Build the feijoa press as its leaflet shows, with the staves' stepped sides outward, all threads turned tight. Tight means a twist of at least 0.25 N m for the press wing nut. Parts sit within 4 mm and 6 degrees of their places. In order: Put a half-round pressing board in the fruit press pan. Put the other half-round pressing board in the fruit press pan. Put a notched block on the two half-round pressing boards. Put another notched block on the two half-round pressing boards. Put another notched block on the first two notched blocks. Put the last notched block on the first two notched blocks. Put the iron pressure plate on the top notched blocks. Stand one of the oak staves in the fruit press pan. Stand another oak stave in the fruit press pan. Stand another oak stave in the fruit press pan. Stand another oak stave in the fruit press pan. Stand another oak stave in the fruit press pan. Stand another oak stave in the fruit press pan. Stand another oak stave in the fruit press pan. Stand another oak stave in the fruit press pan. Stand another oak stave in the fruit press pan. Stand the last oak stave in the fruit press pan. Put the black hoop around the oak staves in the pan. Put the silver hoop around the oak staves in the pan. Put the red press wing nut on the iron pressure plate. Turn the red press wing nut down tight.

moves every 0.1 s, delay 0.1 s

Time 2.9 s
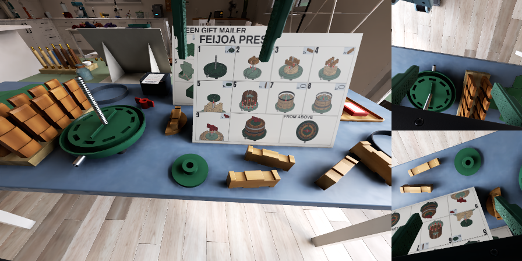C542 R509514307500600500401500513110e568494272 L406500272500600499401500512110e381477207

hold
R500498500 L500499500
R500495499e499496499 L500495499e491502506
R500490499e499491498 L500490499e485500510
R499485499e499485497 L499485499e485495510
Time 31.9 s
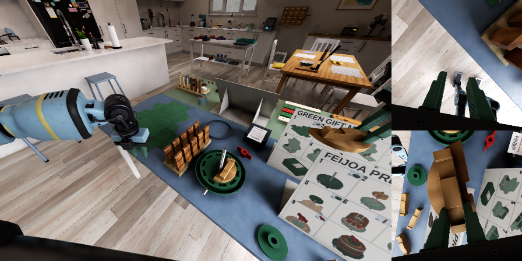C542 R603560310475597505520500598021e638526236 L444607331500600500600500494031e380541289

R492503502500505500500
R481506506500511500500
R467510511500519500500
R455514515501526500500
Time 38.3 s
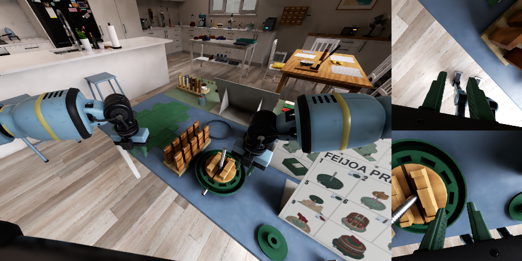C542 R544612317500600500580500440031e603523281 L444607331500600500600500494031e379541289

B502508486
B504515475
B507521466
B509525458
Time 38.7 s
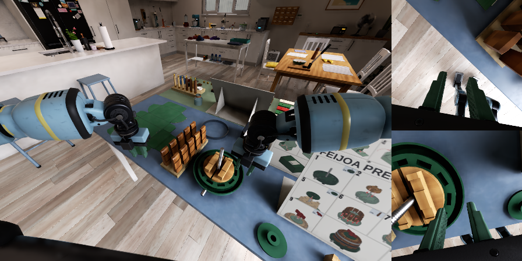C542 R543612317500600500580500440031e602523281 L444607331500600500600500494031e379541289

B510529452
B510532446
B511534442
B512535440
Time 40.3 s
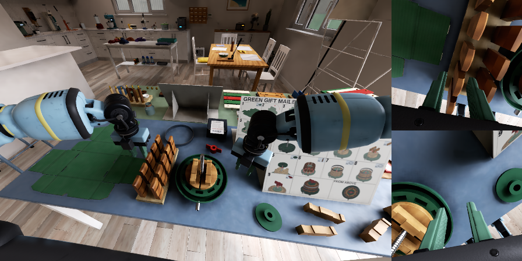C542 R543612317500600500580500440031e602523281 L444607331500600500600500494031e379541289

hold
R508501498500495500511 L493497498500506500500
R519502494501488499500 L485493494500513500500
R535503490502478499500 L473486489500524500500
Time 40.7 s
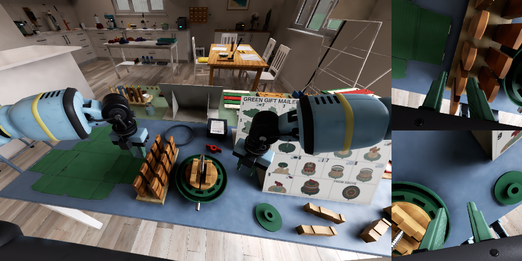C542 R547612316500600500585500447042e606523278 L441606330500600500599500485031e377541287

R549504486503470499500 L461481485500534500500
R557506483503465499500e550515459 L455479483500539500500
R559506483504462499500e551523451 L457480483500538500500
R560507483504462499500e547525445 L468485487500529500500
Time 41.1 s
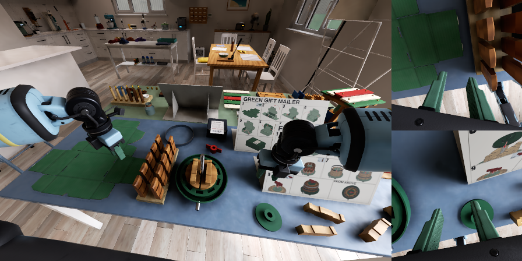C542 R570614310500600506600501494042e626529262 L423597323501600500578500437031e365540272

R558506483503463499500 L480490492500519501500e489498482
R555505485503464500500 L491495497500510501500
R552505486503465501500 L497499500
R551507484502467501500e519523447
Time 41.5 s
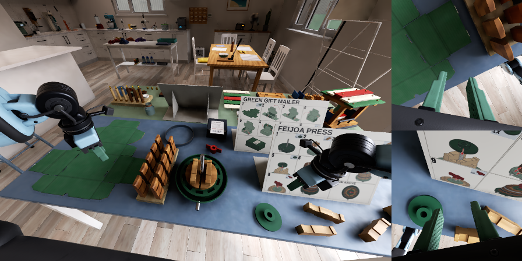C542 R597617302494599510586501551042e639537238 L418595321500600500565500424031e362540267

R550505484502467501500 L500499500
R550505484502468502500
R550505485502468502500
R549505484502467502500
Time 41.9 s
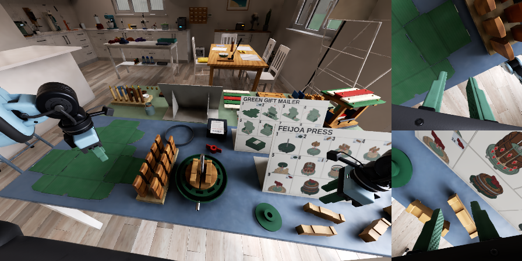C542 R616619296487599509559500581042e644544220 L418595321500600500565500424031e362540267

R549505484501467502500
R549505484501467503500
R550505483500467503500
R551506482500467503500
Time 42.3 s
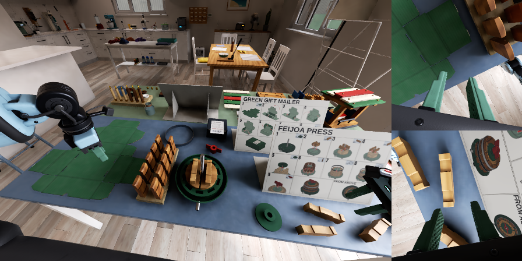C542 R637621289479598502514501599042e644546214 L418595321500600500565500424031e362540267

R551506483500466503500
R551510483500466503500
R546513484499469503500
R530517489499480501500
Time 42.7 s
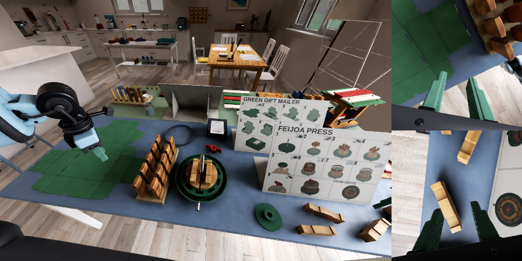C542 R660626281475596491464500593042e644547219 L418595321500600500565500424031e362540267

R513517496500491500500
R503511499
hold
hold
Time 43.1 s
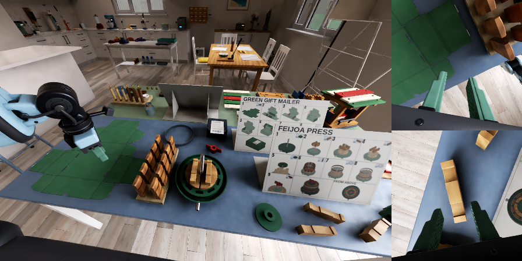C542 R662630280476597490460500592042e643547222 L418595321500600500565500424031e362540267

R500501501
R501505501
R501511500
R501520500
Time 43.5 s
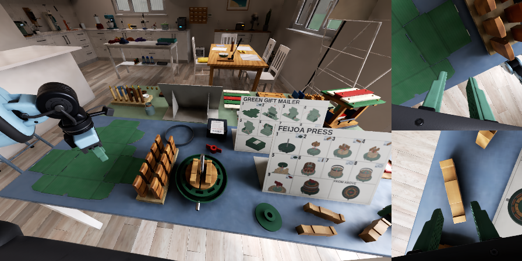C542 R662633281476597490460500592042e643548223 L418595321500600500565500424031e362540267

R501525500
R501522500
R500516500
R500508500
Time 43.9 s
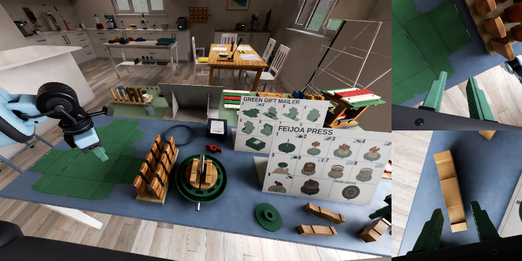C542 R662641280476597490460500592042e642550227 L418595321500600500565500424031e362540267

hold
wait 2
R500500500500500500467
hold
hold
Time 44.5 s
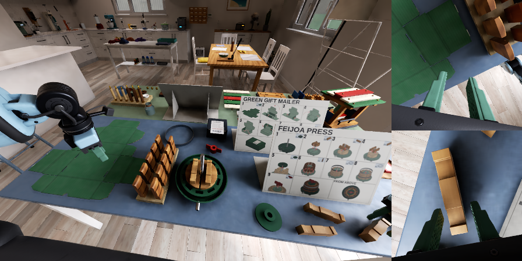C542 R662642280476597490460500592023e642551228 L418595321500600500565500424031e362540267

hold
hold
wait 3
R500490500
R498479501
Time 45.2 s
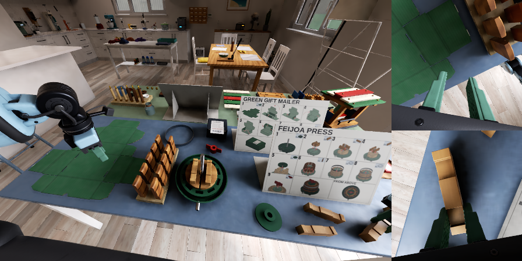C542 R662642280476597490460500592021e642550227 L418595321500600500565500424031e362540267

R491463504500501500500
R482454508499502500500
R467459514499504500500
R454471519500505500500
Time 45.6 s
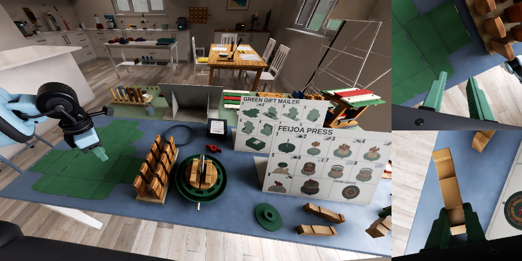C542 R654624284476597490463500593021e644547220 L418595321500600500565500424031e362540267

R446483522500505500500
R443490523500506501500
R442493524500506501500
R442494524500506501500e497495522
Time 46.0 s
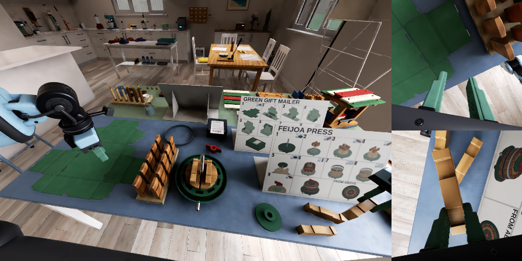C542 R631618294476597492471501596021e643546223 L418595321500600500565500424031e362540267

R442494524500507501500e496492524
R443493524501507500500e494492528
R443493523500506500500
R443493524500506501500 L500500500
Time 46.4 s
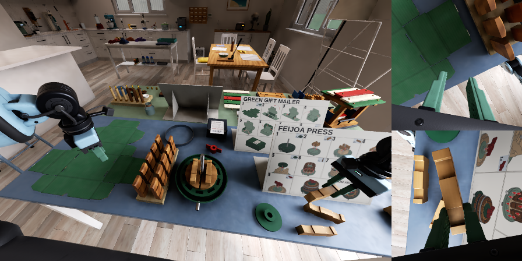C542 R606615304475597494480501598021e641542235 L418595321500600500565500424031e362540267

R442494524500506501500
R442494524501506500500e484493538
R443493523501506500500e480491540
R443493523500507501500e477492540
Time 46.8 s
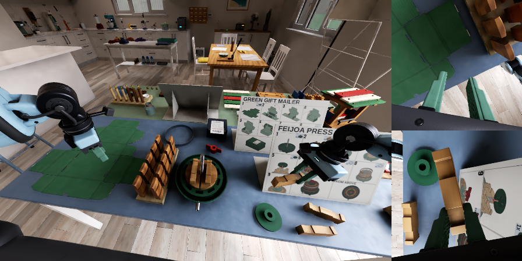C542 R584613313475597496488500599021e634540252 L418595321500600500565500424031e362540267

R442493524500507501500e474494540
R443494524501506500500e470495540
R443494524501506500500e467493538
R443493524500506501500
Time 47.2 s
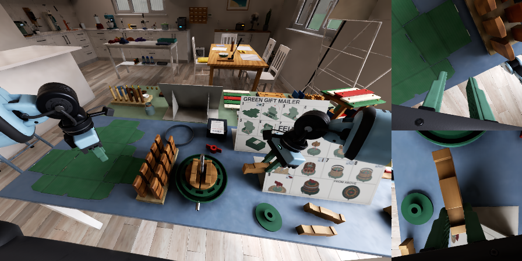C542 R556610324475597499499500600021e621537269 L418595321500600500565500424031e362540267

R443494523500506501500
R443493523501507500500
R443494523501507500500
R443497521500506500500e452498527
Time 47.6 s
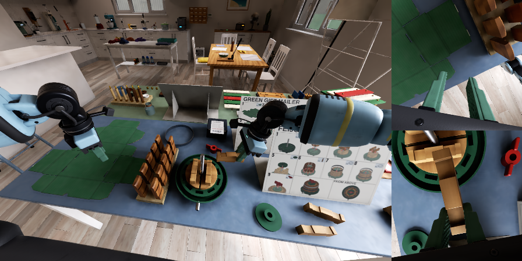C542 R531608334475597502509500600021e602536284 L418595321500600500565500424031e362540267

R449511510500505500500e458503521
R459524499501504500500e469509514
R476527492e486511506
R491521490e496509502
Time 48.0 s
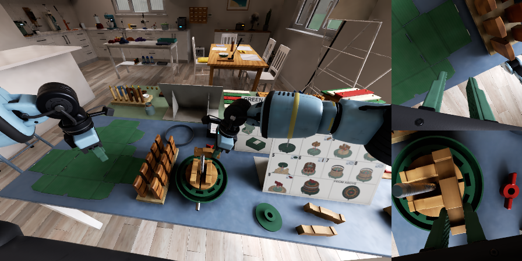C542 R515614336475597503514500599021e588539291 L418595321500600500565500424031e362540267

R499512493500500501500e502505500
hold
hold
R500499500
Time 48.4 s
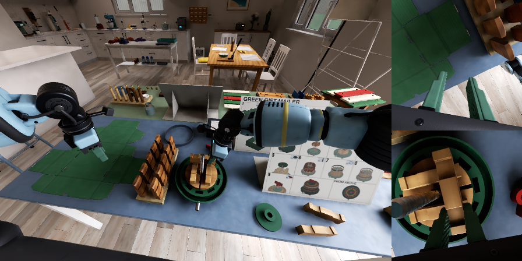C542 R513618334474597504514500599021e588540291 L418594321500600500565500424031e362540267

hold
R500501498
R499502497
R499503498
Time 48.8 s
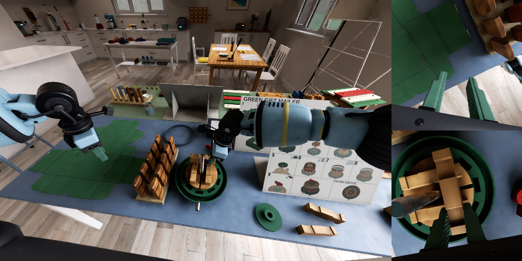C542 R513618333474597504514500599021e588540290 L418594321500600500565500424031e362540267

R499504499
R500505499
R500505499
R500505500
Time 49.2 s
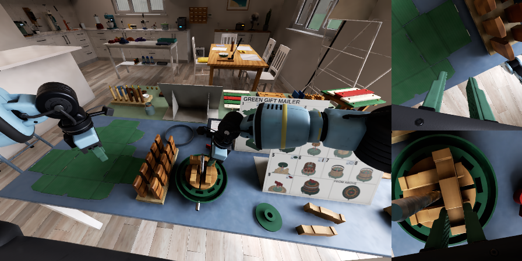C542 R513620332474597504514500599021e588541291 L418594321500600500565500424031e362540267

R500505500
R500505500
R500504500
hold
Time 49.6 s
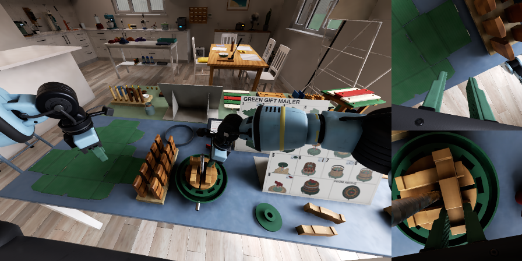C542 R513622333474597504514500599021e588542291 L418594321500600500565500424031e362540267

hold
R501501500500500500510
hold
hold
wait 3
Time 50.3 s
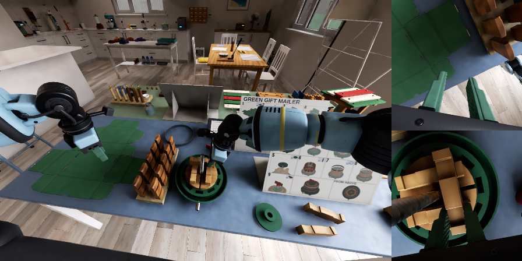C542 R513622333474597504514500599031e588542291 L418594321500600500565500424031e362540267

hold
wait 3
R499490500
R501479499500502500500
R511465496500511500500
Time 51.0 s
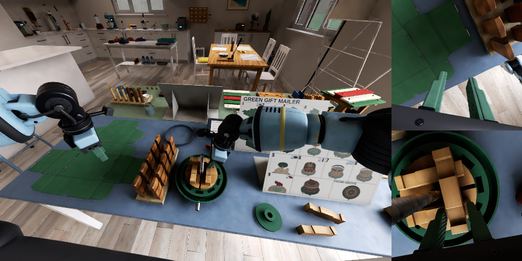C542 R513620333474597504515500599031e589540290 L418594321500600500565500424031e362540267

R522459493500522500511e523465486
R534472489500534500500e527462481
R543494486500542500500e528470479
R547506485500546500500
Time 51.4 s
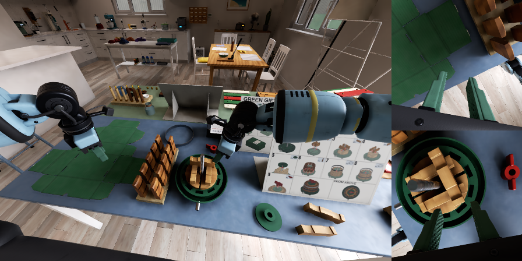C542 R524608329478597513551500586042e600526283 L418595321500600500565500424031e362540267

R548508484500547500500e530493479
R549509483500548500500e535509479
R552510482499551500500e533514479
R555510481500554500500e529509478
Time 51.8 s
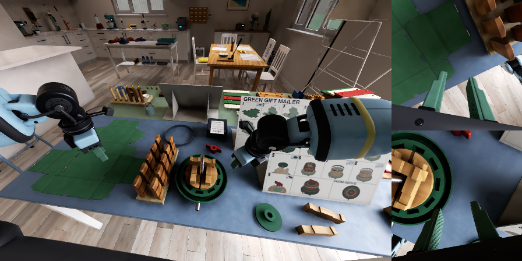C542 R548611320494597525597500523042e614526273 L418594321500600500565500424031e362540267

R556510480500554500500e526506476
R556511479500554500500e524509477
R556511478500554500500e523510476
R555512477500554500500e522517475
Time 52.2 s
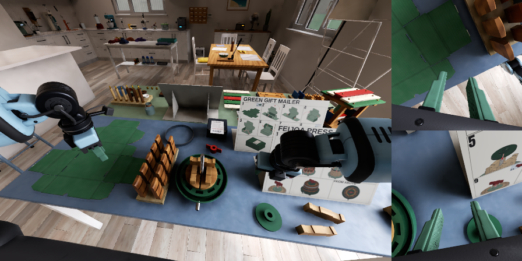C542 R569615313511597523589500455042e625531263 L418595321500600500565500424031e362540267

R555510477500554500500e522519472
R555511476500554500500e521516470
R554512475499554500500e519513470
R552511476500553500500e515510472
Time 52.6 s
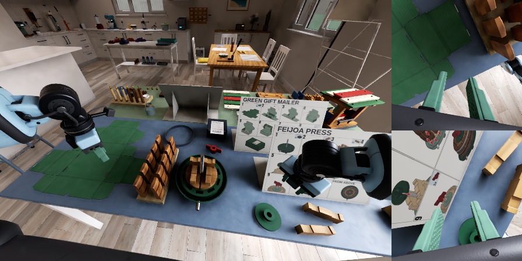C542 R596621302525597505520500402042e634538250 L418595321500600500565500424031e362540267

R549513478500551500500e514515471
R540516482500541500500e510517477
R524521488499524499500
R509518495500510499500
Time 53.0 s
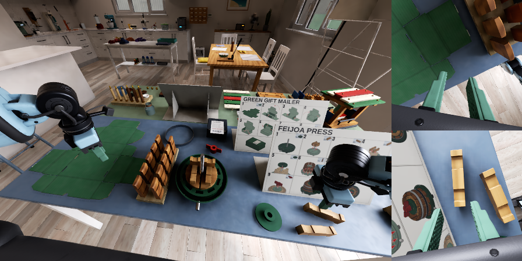C542 R612627294524597491464500407042e639544241 L418595321500600500565500424031e362540267

hold
R500502500
hold
hold
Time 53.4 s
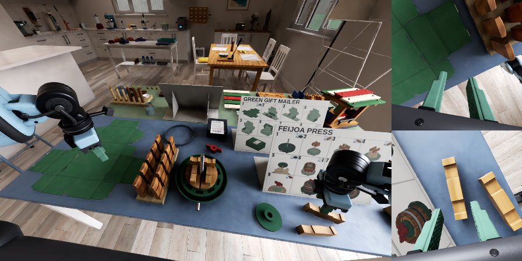C542 R613630293524597490460500408042e639545241 L418595321500600500565500424031e362540267

R500505500
R500512499
R501520498500501500500
R501525499
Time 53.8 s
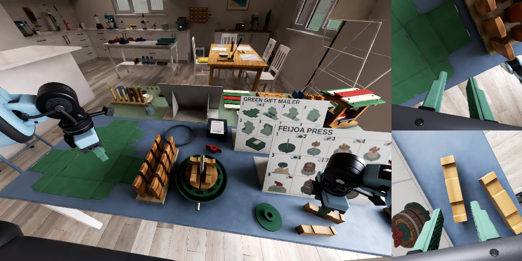C542 R613635293524596489459500409042e638546242 L418595321500600500565500424031e362540267

R500523500
R499516500
R500507500
R500502500
